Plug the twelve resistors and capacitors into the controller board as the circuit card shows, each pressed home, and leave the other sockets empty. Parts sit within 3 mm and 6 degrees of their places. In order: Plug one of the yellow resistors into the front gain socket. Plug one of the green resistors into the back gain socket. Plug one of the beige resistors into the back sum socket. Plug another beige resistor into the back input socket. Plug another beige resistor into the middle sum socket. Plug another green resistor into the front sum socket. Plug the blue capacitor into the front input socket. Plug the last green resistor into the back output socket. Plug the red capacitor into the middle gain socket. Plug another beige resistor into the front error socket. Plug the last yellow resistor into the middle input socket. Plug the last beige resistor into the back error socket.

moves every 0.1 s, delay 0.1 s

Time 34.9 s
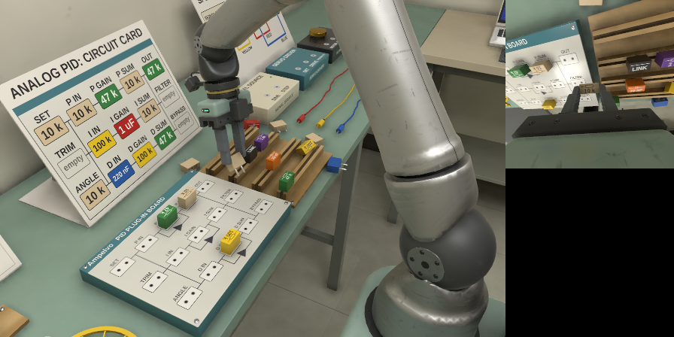C535 R492628442509597478558513581036e536524394

R465477455514498517500
R463485452515498518500
R462493451515497519500
R462499452516497519500
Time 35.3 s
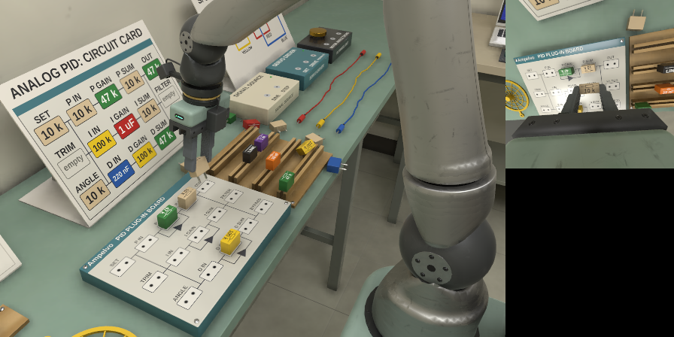C535 R476621421483598501552508585036e548515376

R464507455515498518500
R467514459514498516500
R474520468511499512500
R483523478507499508500
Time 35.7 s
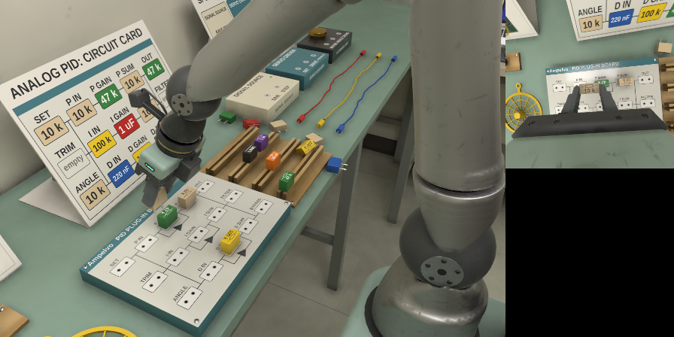C535 R462627403460589520548501588036e548514368

R490522488504499505500
R495519494
R499513498
R500507500
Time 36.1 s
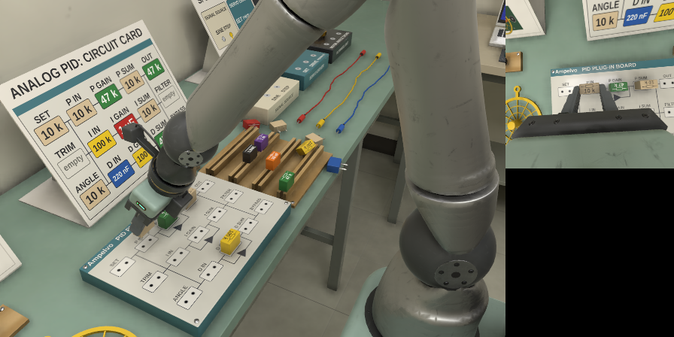C535 R459635400456587523547500588036e541516366

R501504500
R500503500501500500500
hold
hold
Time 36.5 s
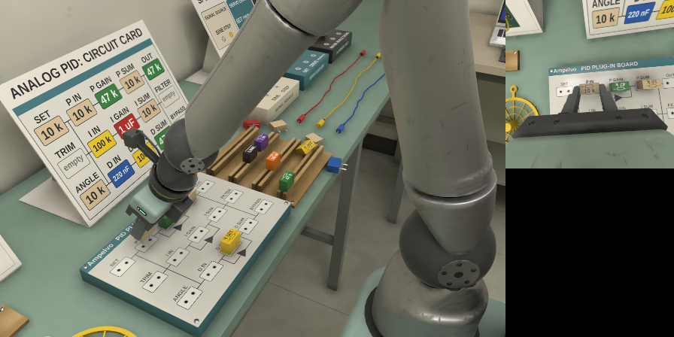C535 R459636400456587524547500588036e539516364

hold
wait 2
R500502501
R501503501
R501505500
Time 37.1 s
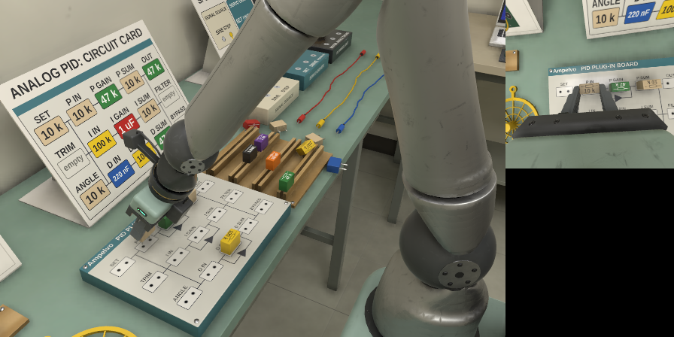C535 R459637400456587524547500588036e539517364

R500505500
R500506500
R500506500
R500506501
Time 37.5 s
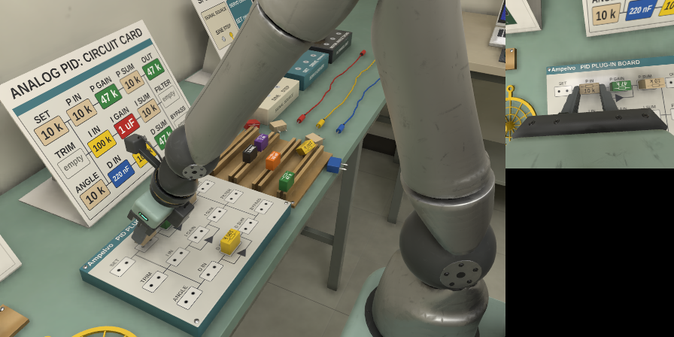C535 R459639400456587524547500588036e536517364

R500506501500500500500
R500507501
R500507501500500500500
R500509501
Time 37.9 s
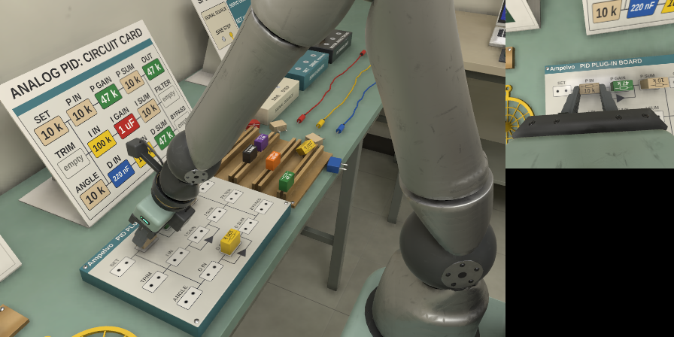C535 R459641400455586524547500588036e535518363

R500510501
hold
hold
R500502501
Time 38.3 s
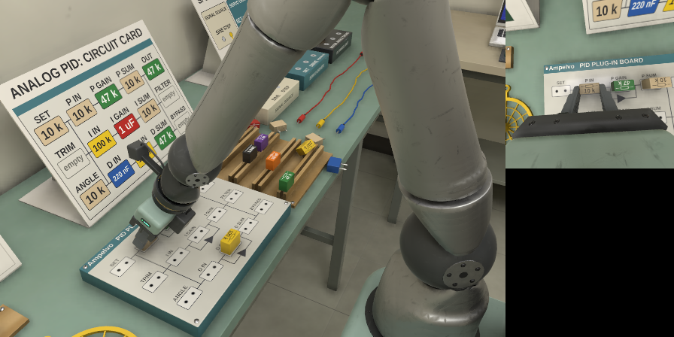C535 R459642400455586524547500588036e534518363

R500499500
R500498500
hold
hold
R500500500
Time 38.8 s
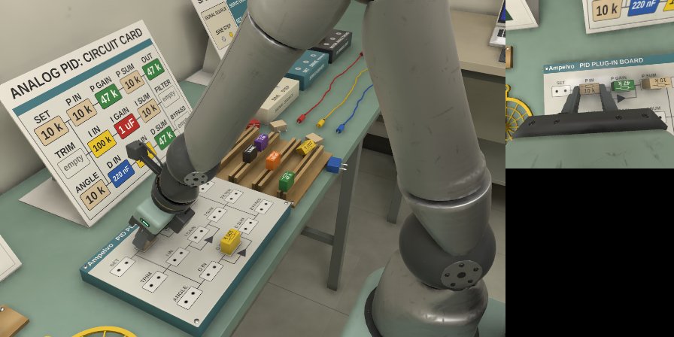C535 R459642400456587523547500588036e534518363

hold
hold
hold
R500500500500500500514
R500500500500500500512
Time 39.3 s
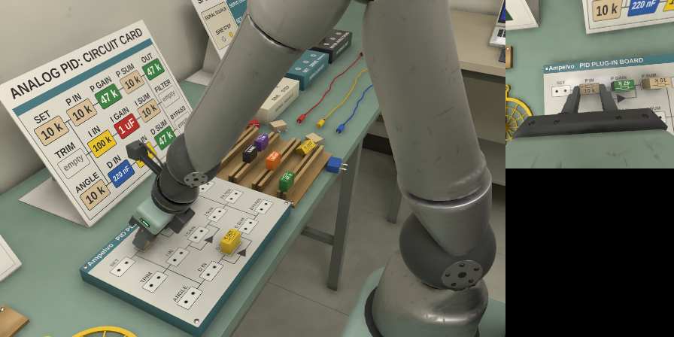C535 R459642400456587524547500588038e534518363

hold
hold
R500496500
R500488500
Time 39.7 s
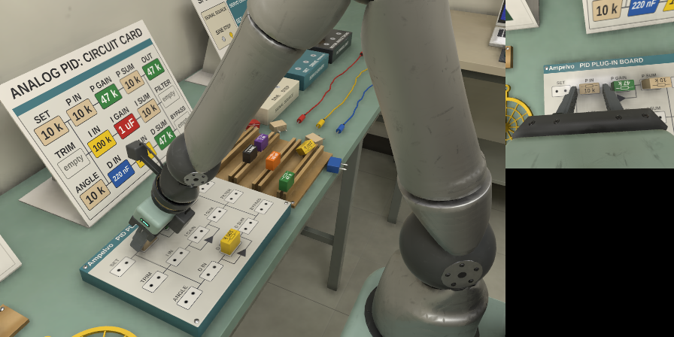C535 R459641400456586524547500588048e535518363

R501478503
R502470510500501500500
R503468522500502500500
R505473536500503500500
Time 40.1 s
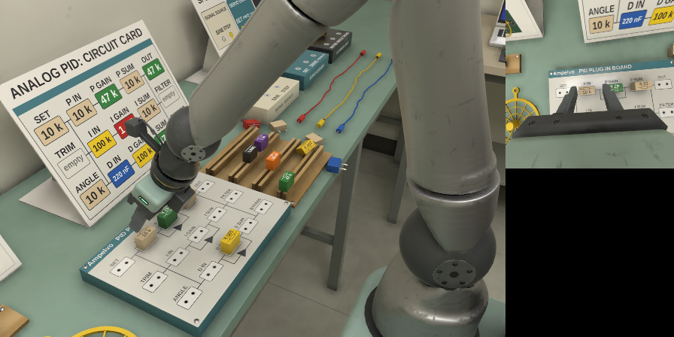C535 R460629405456586524549500587048e546515368

R506483548500505499500
R507492555500506499500
R507500558500505500500
R508506559500505500500
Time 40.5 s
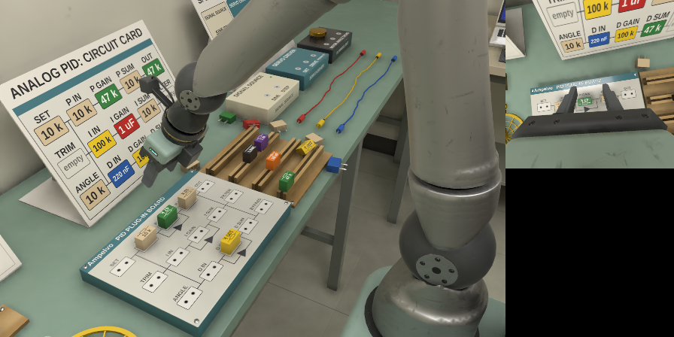C535 R463624428459587527555500583048e547515376

R508511558500506500500
R508515557500506500500
R508518556500505500500
R507523553501505501500
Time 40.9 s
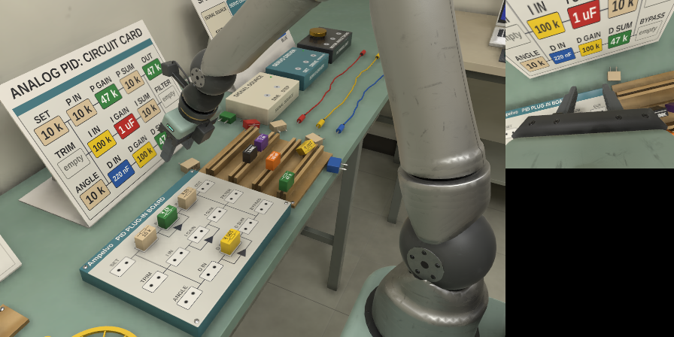C535 R467631454461587530562500578048e542521391

R506525544501505501500
R504523528
R502518513
R501511504501501500500
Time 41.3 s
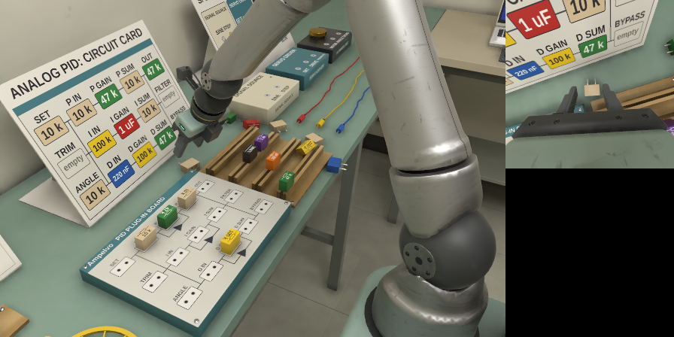C535 R469641467462587532565500576048e538527403

R500505501
R500502499500500500500
R500501500
hold
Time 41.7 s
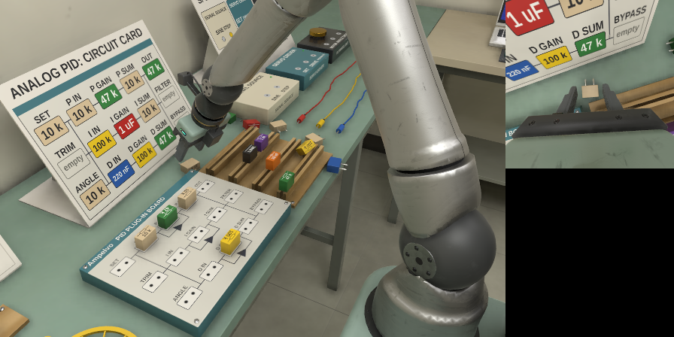C535 R469642468462587533566500575048e537528403

hold
R500506500
R501513500
R501518500
R500517500
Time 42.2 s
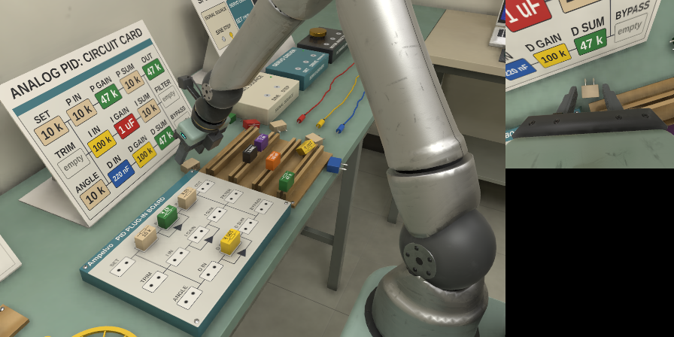C535 R469646468462587533566500575048e535530406

R500513499
R500507500
R500503500
R500501500
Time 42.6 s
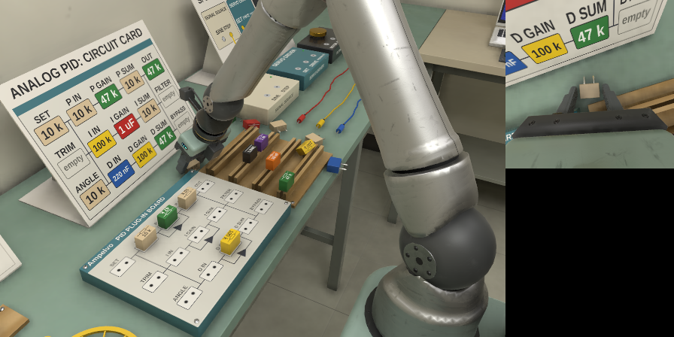C535 R469651468462587533566500575048e534531408

R500500500500500500460
R500500500500500500460
R500501500500500500460
R500501500500500500490
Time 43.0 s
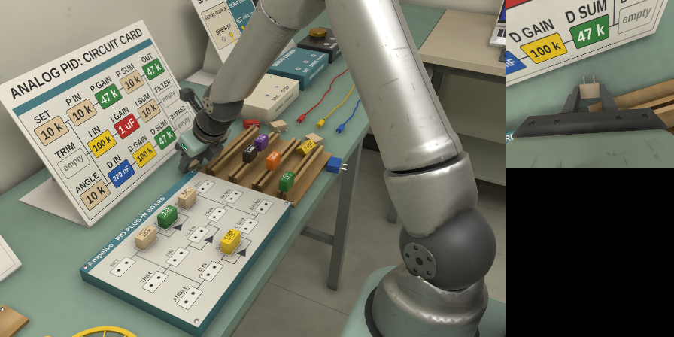C535 R469651468462587533566500575036e534531408

R500501500500500500490
R500501500500500500490
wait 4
R500491499
R501481497499500498500
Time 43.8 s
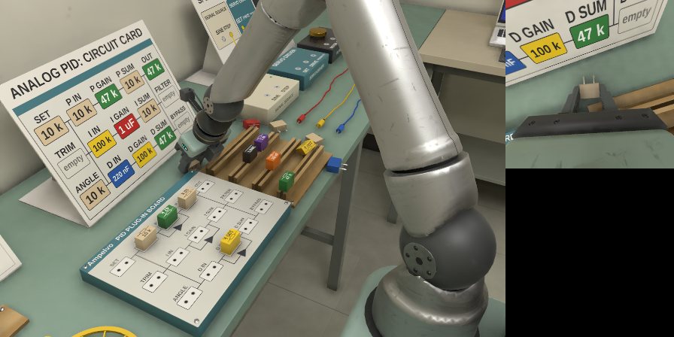C535 R469650468462586533566500575036e535531407

R504470490495499491500
R507463482491498484500
R510466475488498479500
R512475471486498475500
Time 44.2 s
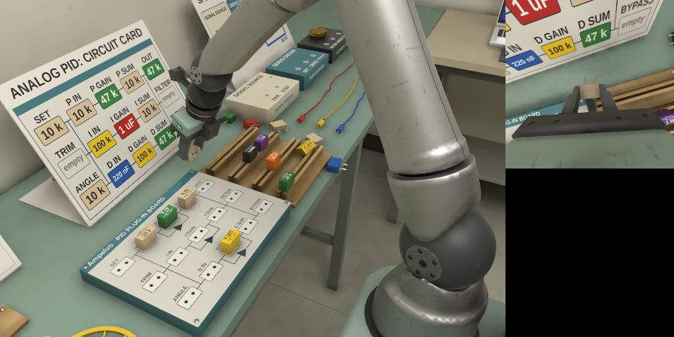C535 R472635460481596521564496577036e535525396

R513483468484497472500
R515487465482496471500
R516491462480496469500
R516495461479496468500
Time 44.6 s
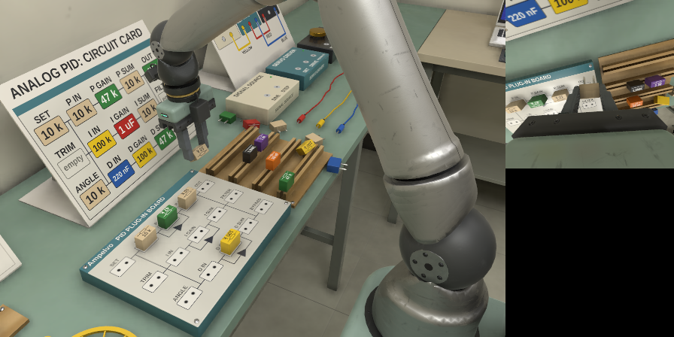C535 R478629444523597494556492582036e526529396

R515500461478496468500
R516503461478497468500
R516509461478497469500
R515513464479498472500
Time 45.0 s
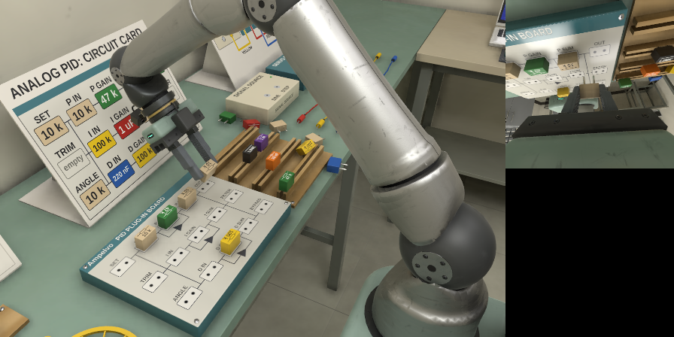C535 R485630427564570468549495587036e511543402

R510516475485499481500
R505515487492499490500
R502510495496500496500
R500507499
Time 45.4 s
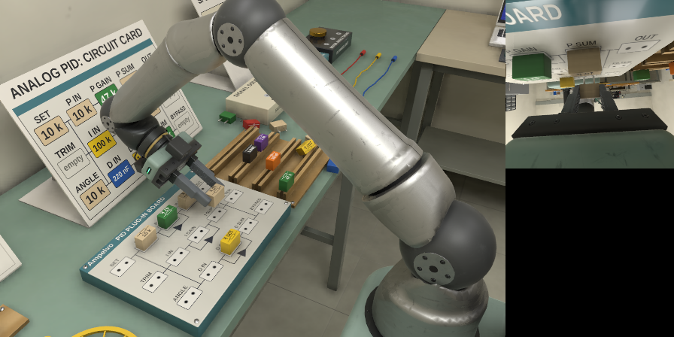C535 R488636420576550459547500588036e504552405

R500504500
R500503500
hold
hold
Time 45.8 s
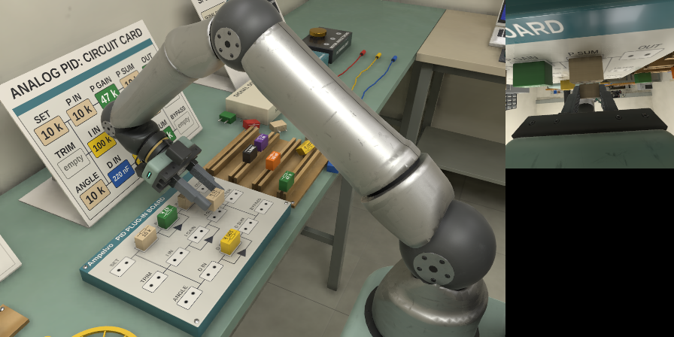C535 R488637420576550459547500588036e504553405

hold
R501501500
R501503499
R501505499
R500506500
R500505500
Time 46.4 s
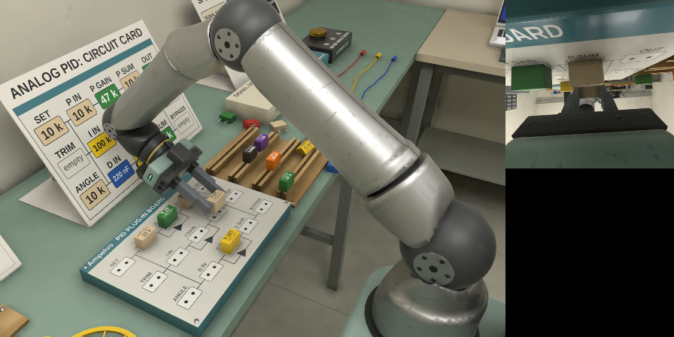C535 R488639420576550459547500588036e503554405

R500505500
R500506500
R500507500
R500507500
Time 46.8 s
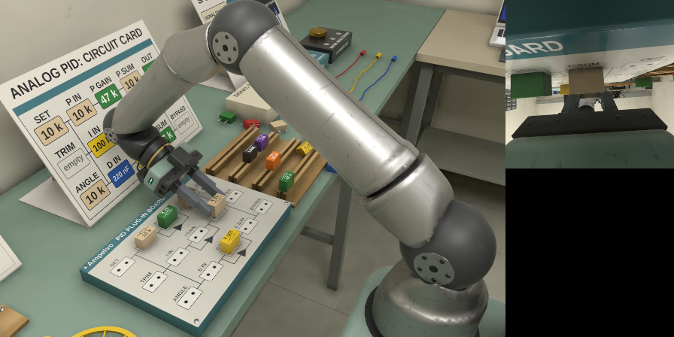C535 R488641420576550459547500588036e503555406

R500507500
R500508500
R500510500
R500508500
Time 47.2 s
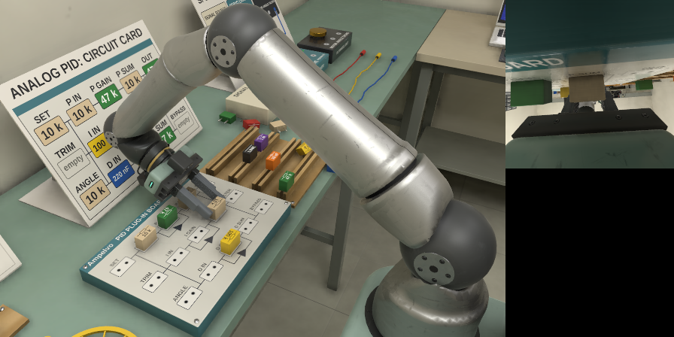C535 R488643420577549459547500588036e502556406

hold
hold
R500503500
R500499500
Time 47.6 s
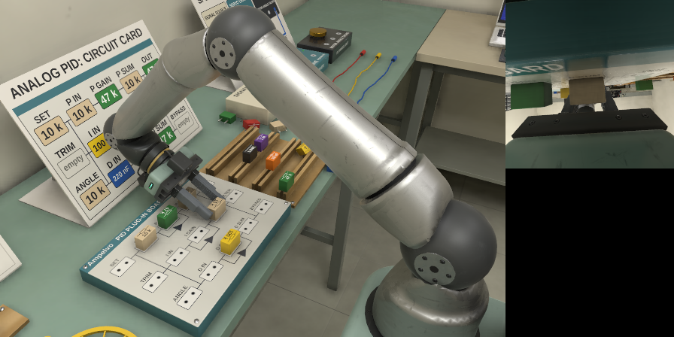C535 R488643420577549459547500588036e502556406

hold
hold
R500499500500500500515
R500499500500500500512
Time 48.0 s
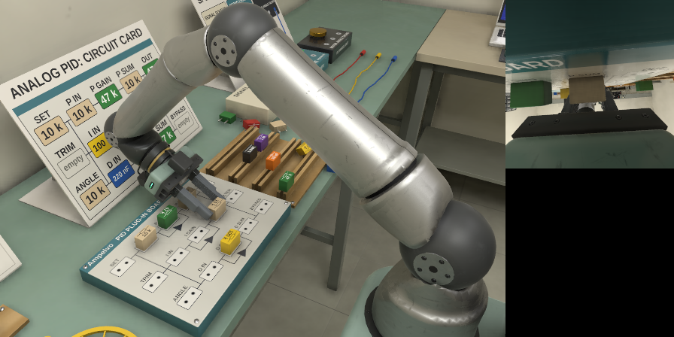C535 R488643420576550459547500588051e502555406

hold
hold
R500498500
R500490500
R500480501
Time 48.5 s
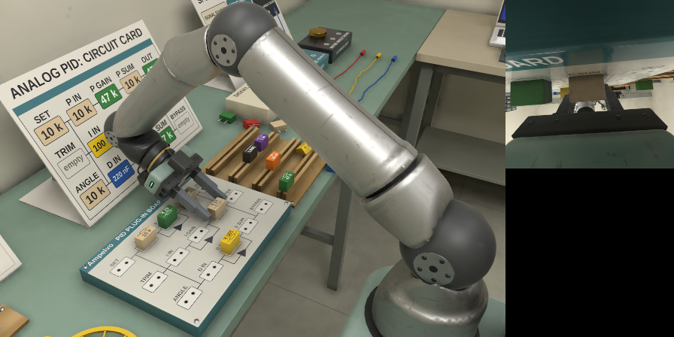C535 R488642420576550459547500588048e503554406

R504468503501500502500
R509459506503500505500
R520464513506500511500
R531478522509500518500
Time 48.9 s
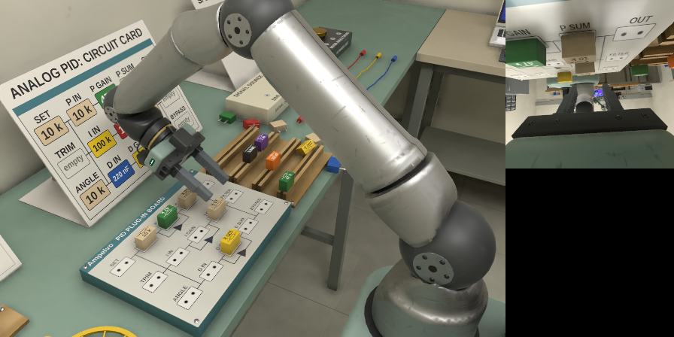C535 R491627422573557461547500588048e513541401

R541494529512500524500
R546506532514500527500
R547515532514500527500
R543521530514499525500
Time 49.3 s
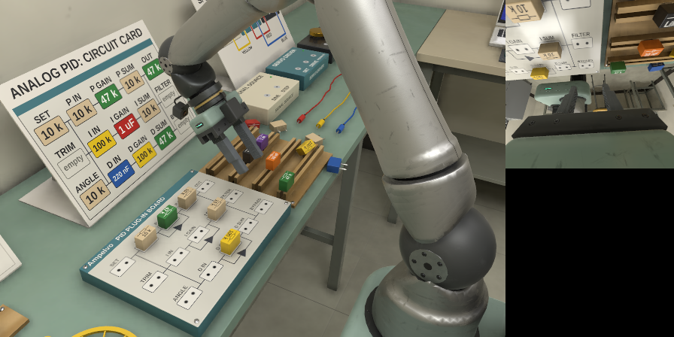C535 R510626434546585475547500588048e537523394

R531521523511500519500
R518517514506500512500
R508512507503500505500
R502508502
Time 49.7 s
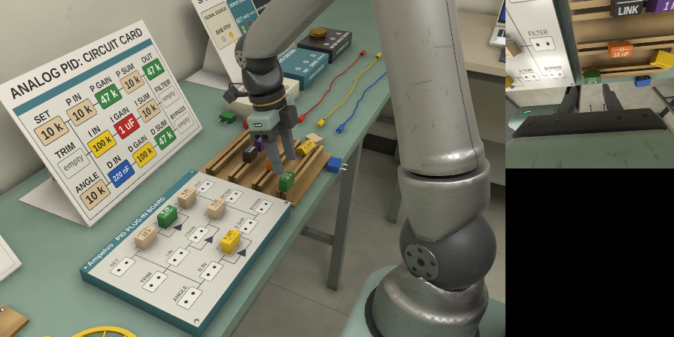C535 R523634443523596487547500588048e546520392

hold
R500501500
hold
hold
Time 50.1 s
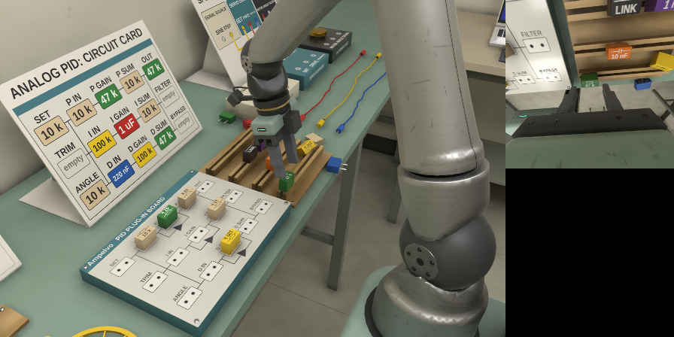C535 R523636443523596488547500588048e546520392

R500507500500500501500
R501513500
R501517500
R500517500
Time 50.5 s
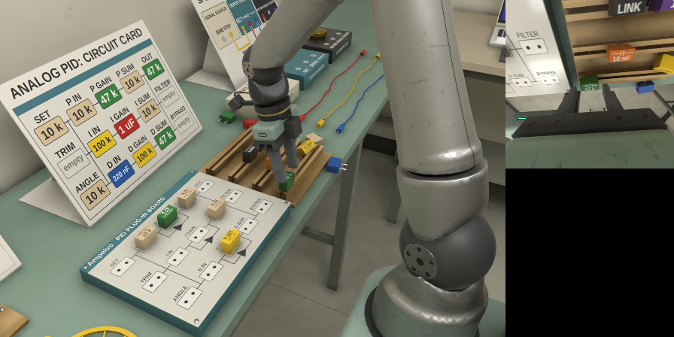C535 R523641443522597488547500588048e544521395

R500512500
R500507500
R500503500
hold
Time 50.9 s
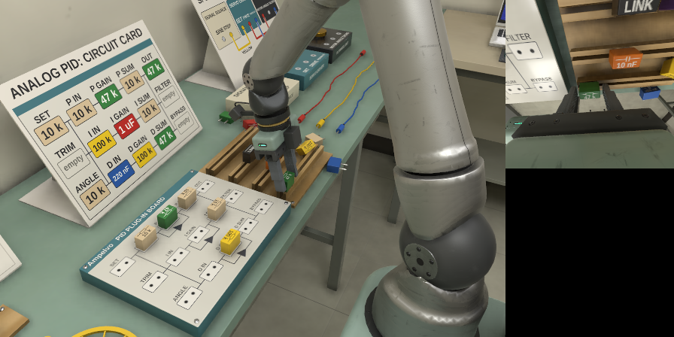C535 R523645443522597488547500588048e543522397

hold
R500500500500499500460
R500501500500499500460
R500501500500500500464
hold
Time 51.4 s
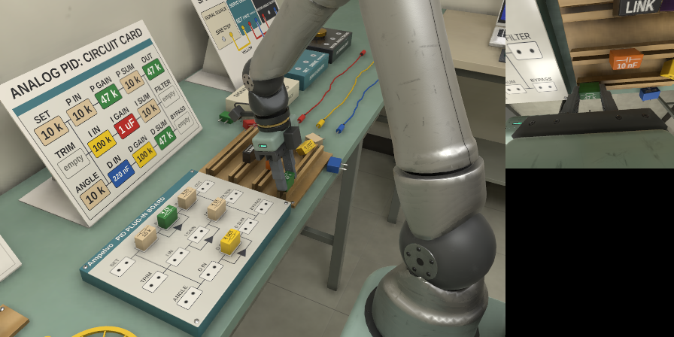C535 R523645443523597488547500588036e543522397

hold
hold
R500493500
R499484499
R496475494
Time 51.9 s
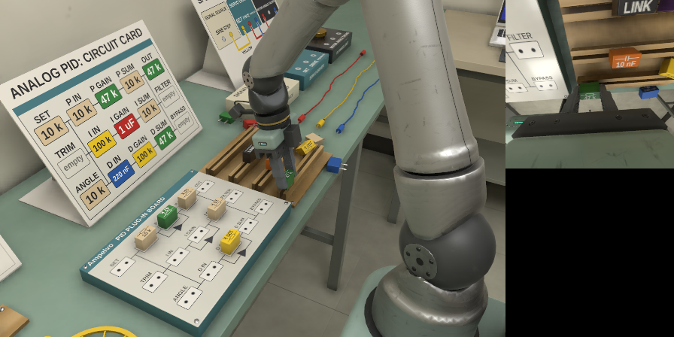C535 R523641443522597488547500588036e544521395

R491471486
R484474473
R477481462
R473489456
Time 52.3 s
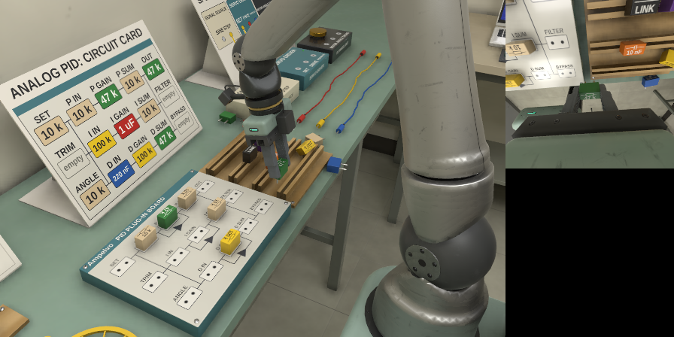C535 R516630432522597488547500588036e548517384

R473498454
R476508459
R481515467
R488516480
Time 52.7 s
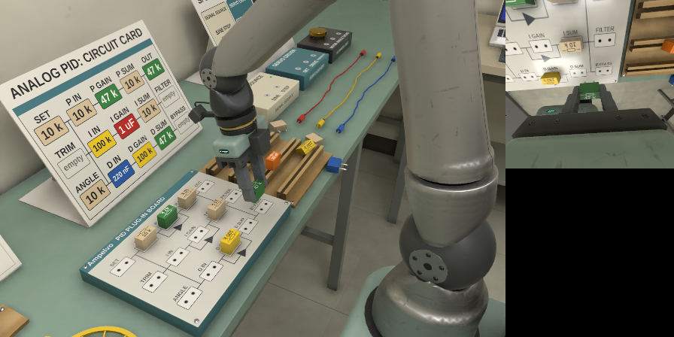C535 R505633414523597488547500588036e546516380

R494515490
R498510497500501500500
R499506500
R500503500
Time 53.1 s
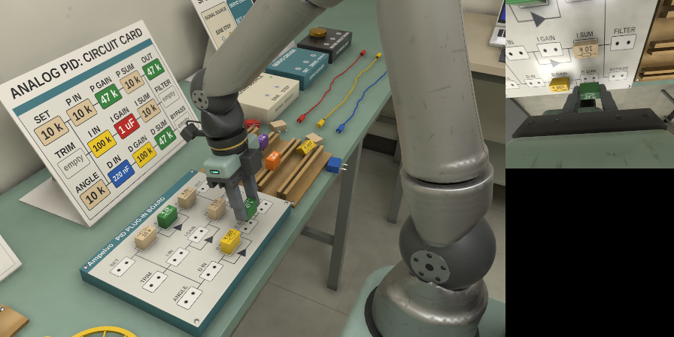C535 R504638411523597488547500588036e543517381

R500502500
R500501500
hold
hold
R500501500
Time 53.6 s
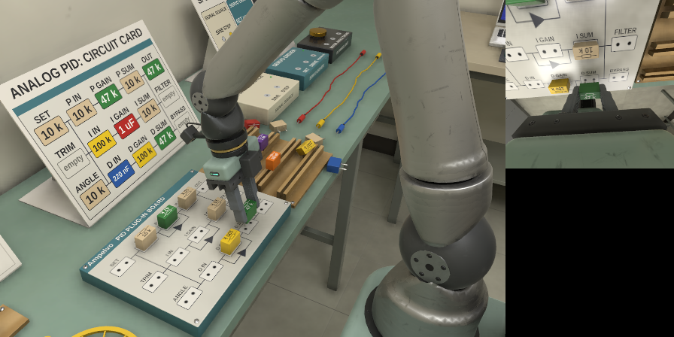C535 R503638411523597488547500588036e543518382

R501503500500499501500
R501505500
R501505500
R500506500
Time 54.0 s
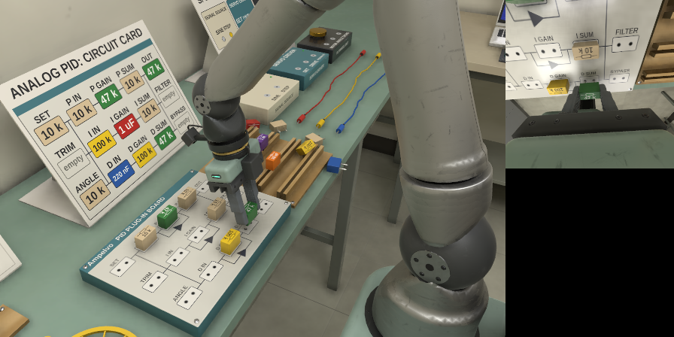C535 R504640411522597488547500588036e542518382

R500506500
R500505500
R500506500
R500507500
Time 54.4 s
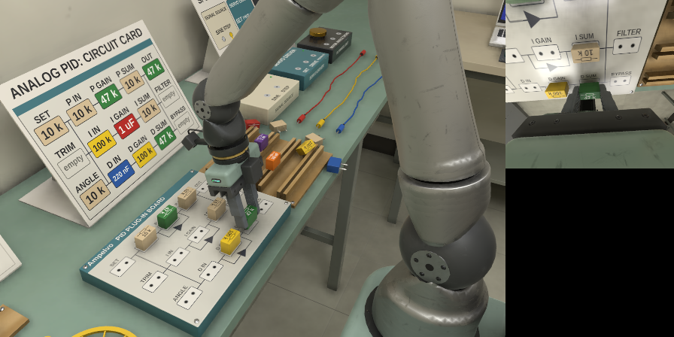C535 R504642411522597488547500588036e541519383

R500507500
R500508500
R500509500
R500507500
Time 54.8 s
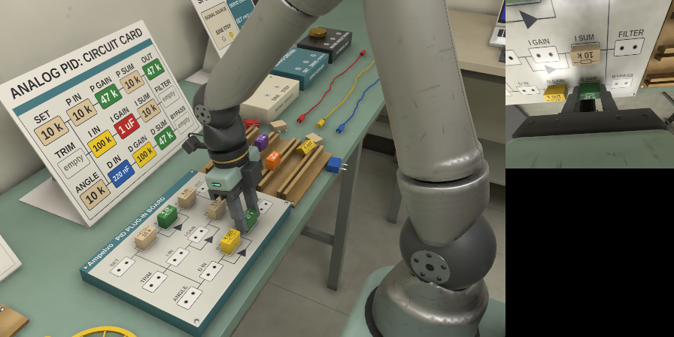C535 R504644411522597488547500588036e540519384

R500507500
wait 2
R500503500
R500499500
R500498500
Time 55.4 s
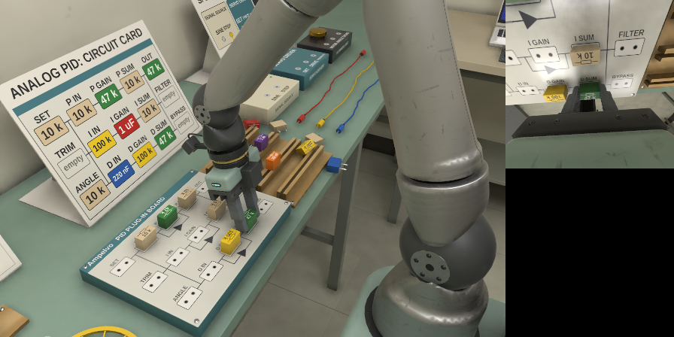C535 R504644411522597488547500588036e540519384

hold
hold
R500500500
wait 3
R500500500500500500514
R500500500500500500512
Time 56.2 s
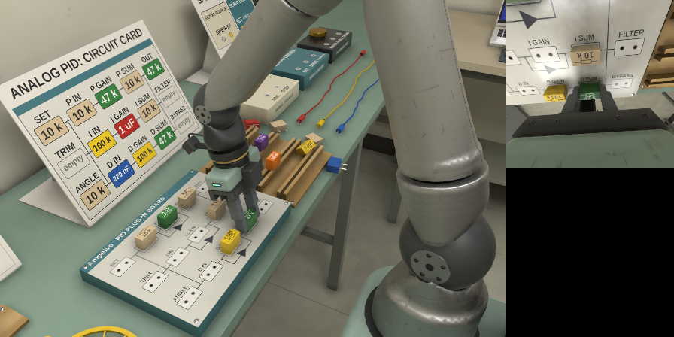C535 R504644411522597488547500588037e540519384

hold
hold
R500496500
R500487500
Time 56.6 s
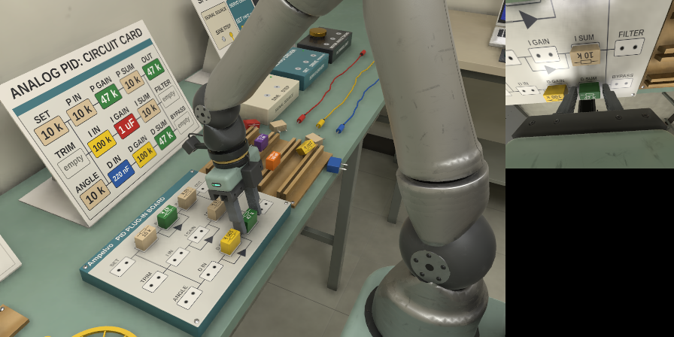C535 R504643411522597488547500588048e540519384

R502475502
R505464507500500499500
R512462515499499496500
R523470529497497492500
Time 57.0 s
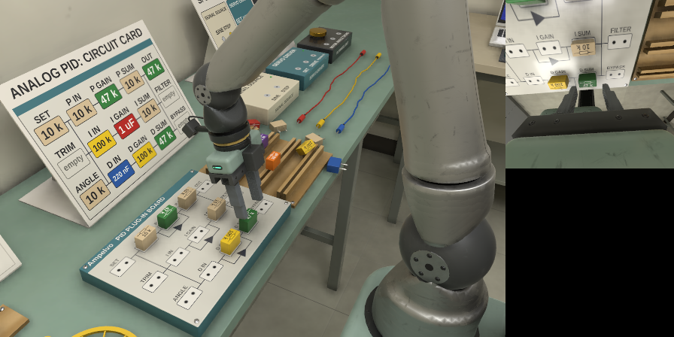C535 R505631414523597488546500589048e548516379

R534480541496496489500
R539491547496496488500
R541499549496496487500
R542506551495496487500
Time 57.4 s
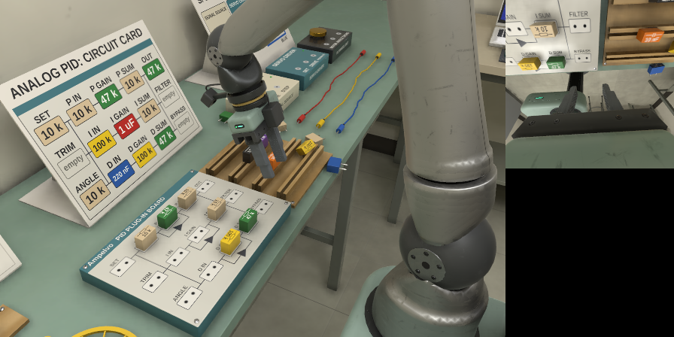C535 R521623432539591484541498591048e545518387

R542511550495496487500
R541515550495496487500
R540519549495496488500
R539524547495496488500
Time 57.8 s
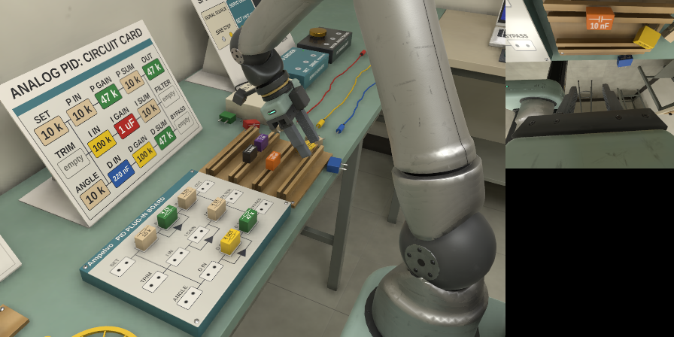C535 R539628454556580479536499593048e539527404

R533526540496496490500
R522525526498497493500
R512521514499498496500
R505515506
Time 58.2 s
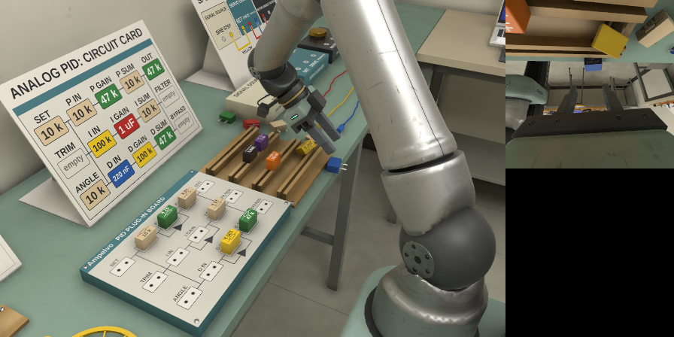C535 R552639468567571477532500595048e534538417

R501508502
hold
hold
hold
